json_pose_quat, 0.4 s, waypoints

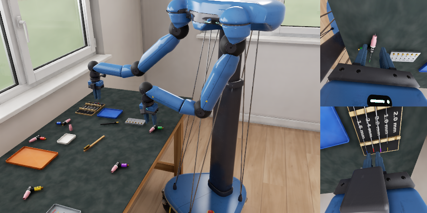R 460 -655 65, 0 0 -100, 63 -77 0, 14. L 323 -142 68, -14 -9 -99, 53 -84 0, 38. Base. Camera 1024 1186 897, -45 -78 -44, -86 51 -3
{"right": {"position": [0.460, -0.655, 0.065], "rotation": [0.002, 0.942, 0.336, -0.002], "gripper": 0.014}, "left": {"position": [0.323, -0.142, 0.068], "rotation": [0.023, 0.957, 0.278, -0.080], "gripper": 0.038}, "base": [0.000, 0.000, 0.000]}

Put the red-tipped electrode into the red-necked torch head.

{"right": {"position": [0.460, -0.656, 0.023]}}
